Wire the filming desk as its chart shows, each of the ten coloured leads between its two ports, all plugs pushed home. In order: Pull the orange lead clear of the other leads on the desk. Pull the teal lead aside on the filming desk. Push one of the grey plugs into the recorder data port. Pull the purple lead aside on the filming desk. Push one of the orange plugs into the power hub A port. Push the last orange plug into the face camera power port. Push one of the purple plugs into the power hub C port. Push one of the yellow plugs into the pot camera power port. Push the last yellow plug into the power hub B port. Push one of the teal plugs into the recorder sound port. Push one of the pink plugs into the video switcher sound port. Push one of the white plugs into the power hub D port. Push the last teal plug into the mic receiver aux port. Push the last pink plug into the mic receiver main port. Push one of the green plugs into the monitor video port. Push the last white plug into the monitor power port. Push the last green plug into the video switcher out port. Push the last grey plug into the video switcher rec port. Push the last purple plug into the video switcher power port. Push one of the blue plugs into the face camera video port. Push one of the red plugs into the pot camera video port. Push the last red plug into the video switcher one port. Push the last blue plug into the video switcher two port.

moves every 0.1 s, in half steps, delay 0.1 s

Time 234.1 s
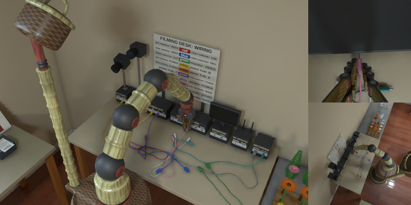C539 R554843610509599514585500448011e502703537

R506496508
R509498511
R510498516
R507498511500500500500
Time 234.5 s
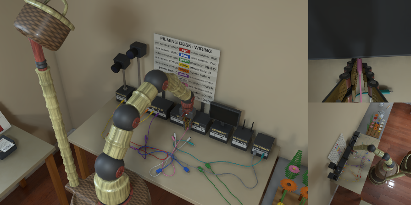C539 R555843611509599514585500448010e503705538

R506498508
R504498506
R503498503
hold
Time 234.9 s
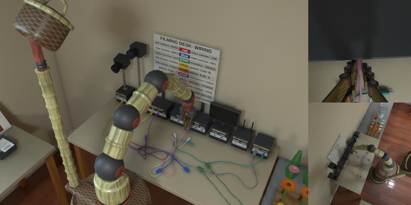C539 R555843612509599513585500448010e503705538

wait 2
R502498501
R500498500502500501510
R501498498502500501508
hold
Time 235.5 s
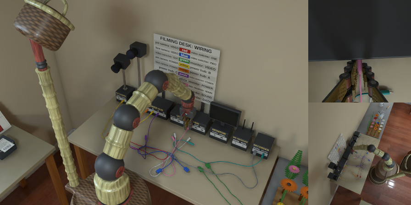C539 R555843612508599514585500448010e503705538

hold
R497496497
hold
R499494496497500501500
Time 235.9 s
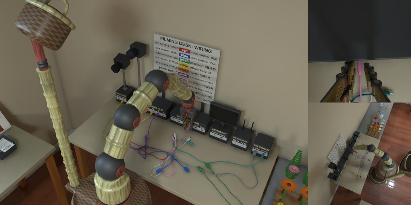C539 R555843612508599514585500448019e503705538

R499494496485498508500
R499494497474498515481
R501496498479500512500
hold
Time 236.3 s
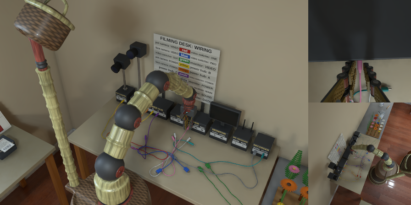C539 R555842612501600502586500448012e505710542

hold
hold
hold
R499494497
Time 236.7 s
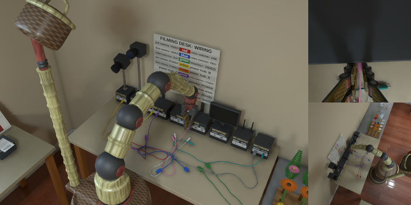C539 R555843611500600500586500448011e505710542

hold
hold
hold
R500496500
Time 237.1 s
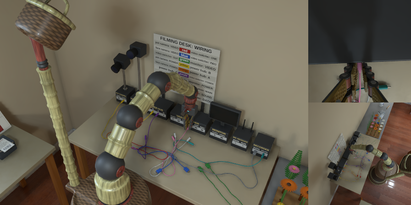C539 R555843611500600500585500448011e505710542

R503496503500500500500
R506496508
R507496511
R510498516
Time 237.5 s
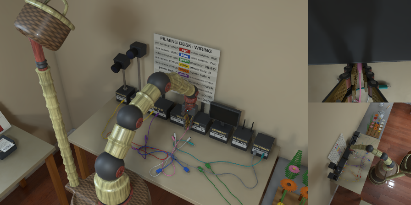C539 R555842612500600499585500448011e506711543

R511498518
hold
R506498508
R501496503
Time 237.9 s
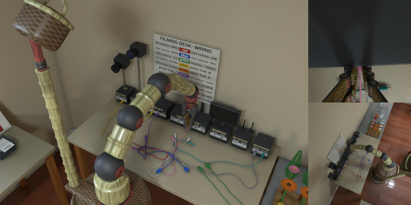C539 R555842613500600499585500448011e506713544

R499496496
R497496495
hold
hold
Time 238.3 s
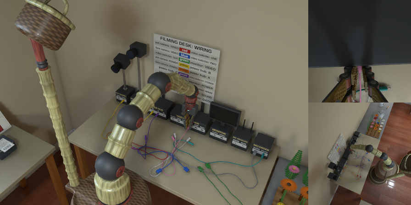C539 R555843613500600500585500448011e506711543

R499496497
R501496498500500500513
hold
hold
hold
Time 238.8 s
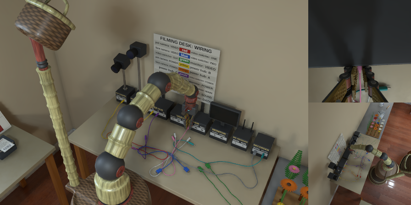C539 R555843613500600500585500448011e506711543

hold
hold
hold
hold
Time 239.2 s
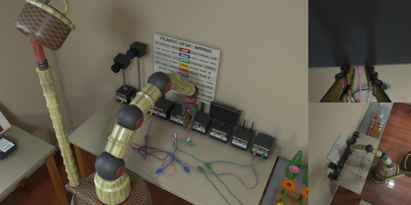C539 R555842613500600500585500448024e506711543

R497494497
R495480490
R487462481500498500500
R471448465502488501500
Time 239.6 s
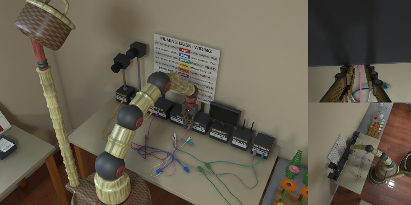C539 R555840612500600500586500448024e504708541

R454448455502476501500
R443456462500460500500
R439470476498446499500
R442480485497442501500
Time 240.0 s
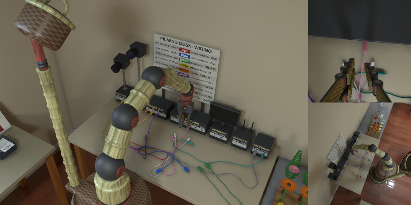C539 R544830604501600501595499469024e496695534

R447486487499446502500
R464494488499460502500
R478500491500476500500
R489502494500490500500
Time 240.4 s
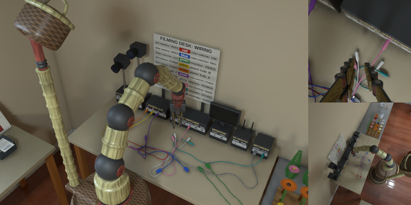C539 R534829602501600501600499504024e492692533

hold
R501498496499500502500
hold
hold
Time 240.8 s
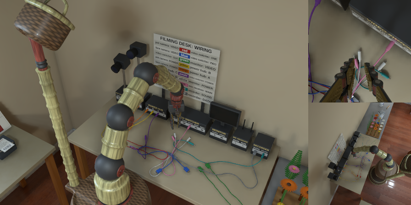C539 R533830602500600501600500507024e492692533

Re505500510
hold
R501504504500500500491
R499514516
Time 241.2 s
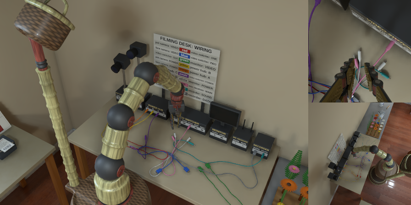C539 R533830602500600501600500507024e492692534

R496526530
R498536539
R498544539
R497548535
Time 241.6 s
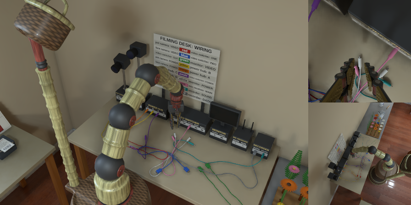C539 R533837609500600500600500507019e494701541

R497548522
R500542506
R501534498
R501524496
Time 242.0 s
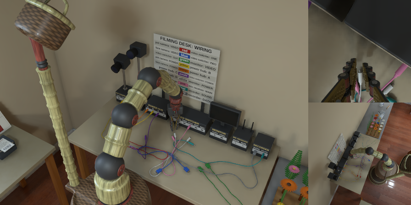C539 R533848614500600500600500507015e495708546

R501514490
R502504480
R503498472
R502494467
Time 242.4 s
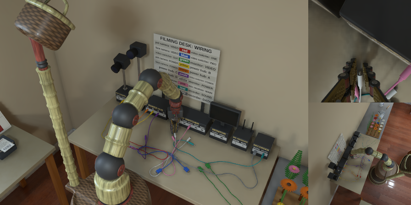C539 R533851612500600500600500507015e496708545

R502496467
R503496472
R503496472
R501498471
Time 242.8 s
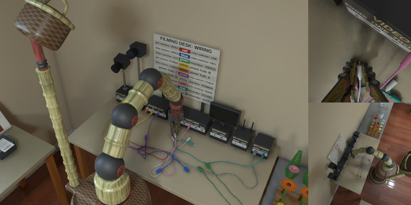C539 R533851605500600501600500507015e496705542

R501498477
R502496488
hold
hold
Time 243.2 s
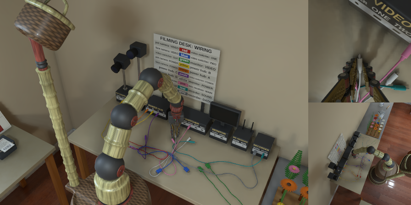C539 R533851602500600501600500507015e497704541

hold
hold
R501496496500502500500
R501496496500504500485
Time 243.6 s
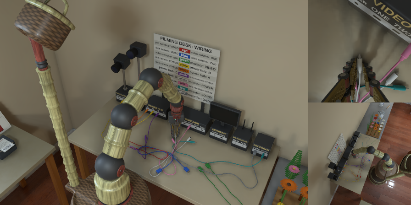C539 R534851602500600500600500507015e497704541

hold
hold
hold
hold
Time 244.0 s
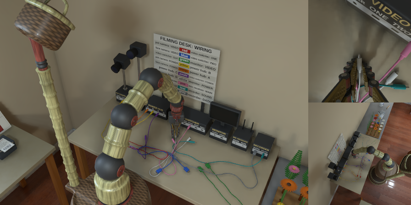C539 R534851602500600500600500505012e497704541

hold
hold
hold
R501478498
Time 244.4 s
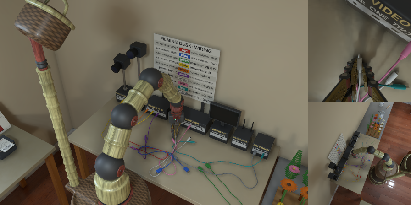C539 R534851602500600500600500505011e497704541

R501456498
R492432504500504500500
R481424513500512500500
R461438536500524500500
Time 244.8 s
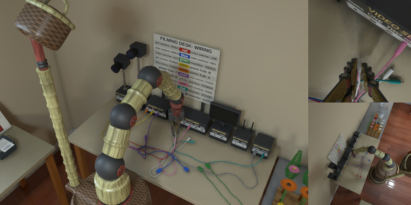C539 R533843602500600501600499504011e495699538

R441462556499536502500
R431486570497544501500
R426500570499546502500
R431508568502544501500
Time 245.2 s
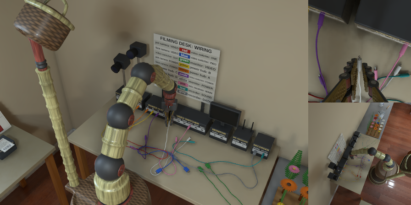C539 R520834616500600499597499475011e485698544

R443510565502540501500
R466518558502530501500
R489526551502518501500
R505526537502508501500
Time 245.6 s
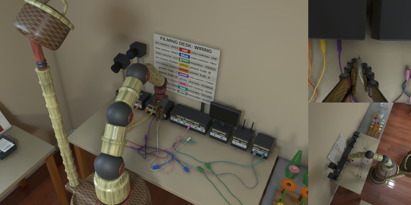C539 R509838630500600499587499450011e482707552

R510520522
R508508509
R502496501502500501500
hold
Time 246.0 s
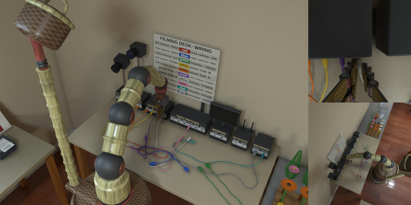C539 R511842635500600500586500448011e483711555

R501496496
hold
hold
hold
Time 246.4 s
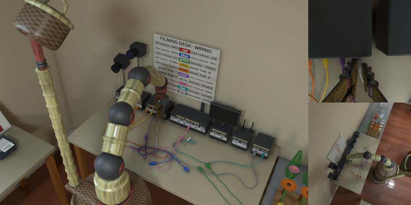C539 R511842635500600500586500448011e483711555

R501496496
hold
hold
hold
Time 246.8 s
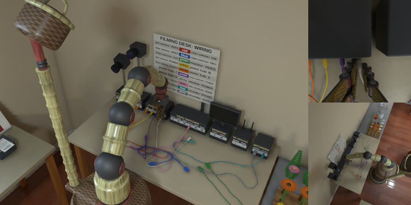C539 R511842635500600500586500448011e483711555

hold
hold
hold
hold
hold
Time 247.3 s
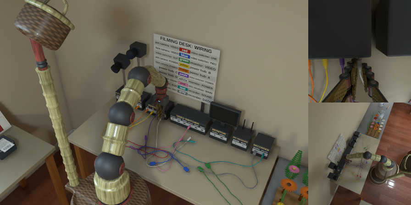C539 R511842635500600500586500448011e483711555

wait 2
R501496479
R501496458
R511496447
R524496440
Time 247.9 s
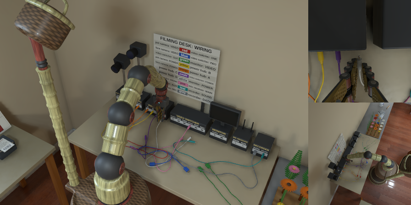C539 R512842628500600500586500449011e483707551

R530496440500500500500
R529498444
R524506453
R516514463501500498500
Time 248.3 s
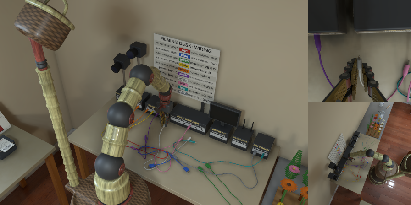C539 R518843617500600501586500449011e487703546

R509520478
R503520491
R501520496
R501518498500500500510
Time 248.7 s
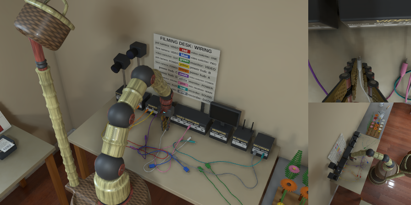C539 R519848614501600501586500448011e488704546

R501508496502500501507
R499500496
hold
hold
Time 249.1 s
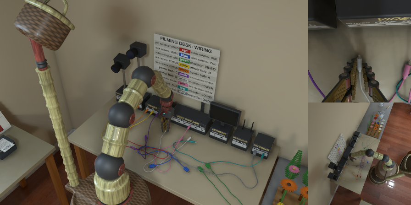C539 R519850614500600501586500448017e488705546

hold
hold
hold
hold
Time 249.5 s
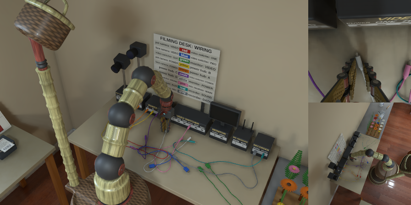C539 R519850614500600501586500448018e488705546

hold
hold
hold
R503498499500484500500
R504500499500468500500
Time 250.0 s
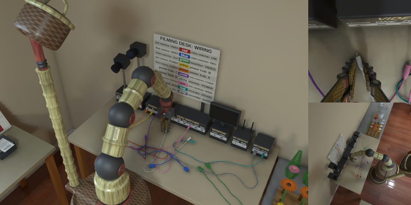C539 R519850614500600501586500450018e488705546

R504500499500466500500
R503500499500472500500
R503500499500484500500
hold
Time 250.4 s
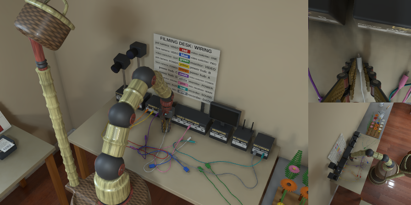C539 R520850615500600501596500471018e489706547

hold
R499496496500500500482
hold
hold
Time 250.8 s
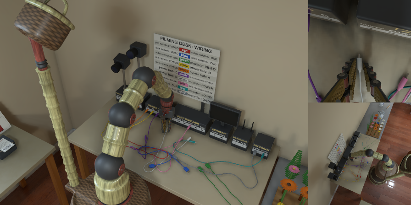C539 R520851615500600501596500472018e489706547

R501496498
hold
hold
hold
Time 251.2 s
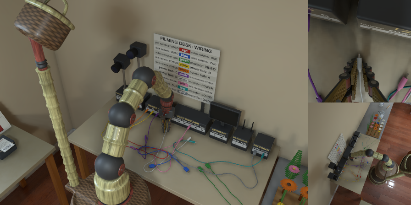C539 R520851615500600501596500472011e489706547

hold
hold
hold
R501476498
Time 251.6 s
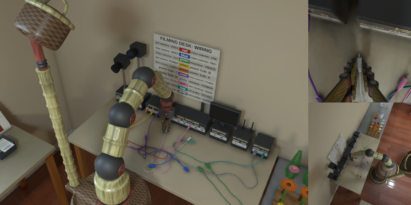C539 R520851615500600501596500471011e489706547

R498454499
R492444512500506500500
R483450526500512500500
R475470542500518500500
